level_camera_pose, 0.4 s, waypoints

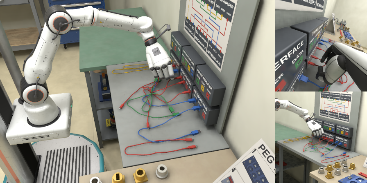R 152 702 1004, 36 93 2, 17 -4 -98, 6, tips 24 47 155, 25 87 157, 9 62 105, -14 57 94, -30 55 85. Base. Camera 775, -2 62 78, 100 3 0
R538676501536593502517496402006t500500500i500500500m500500500r500500500l500500500 B500500500

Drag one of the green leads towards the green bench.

R514668473537592490476499403004t500501500i500499500m500500501l501500500
